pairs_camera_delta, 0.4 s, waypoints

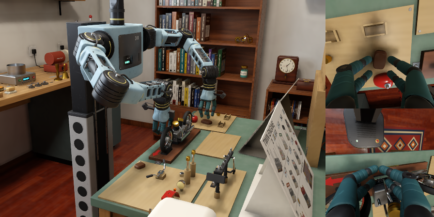R 1 100 1390, 2 81 58, 41 -54 74, 0, tips 19 -10 128, 19 6 126, -19 19 131, -19 -18 130. L 229 30 1672, -2 95 30, -53 24 -81, 32, tips 19 24 131, 19 -24 131, -19 -25 131, -19 25 131. Base. Camera 1370, 2 -96 -29

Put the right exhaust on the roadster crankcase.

R: position x=+0 y=+0 z=+0 rotation rx=+0.1 ry=+0.0 rz=-0.1 grip=+15 thumb thumb_x=+0 thumb_y=-9 thumb_z=+3 index index_x=+0 index_y=+12 index_z=+4 middle middle_x=+0 middle_y=-2 middle_z=-1 ring ring_x=+0 ring_y=+1 ring_z=-1 | L: position x=+0 y=+0 z=+0 grip=+1 thumb thumb_x=+0 thumb_y=+0 thumb_z=+0 index index_x=+0 index_y=+0 index_z=+0 middle middle_x=+0 middle_y=+0 middle_z=-1 ring ring_x=+0 ring_y=+0 ring_z=+0 | base forward=+0 left=+0 turn_left=+0.0
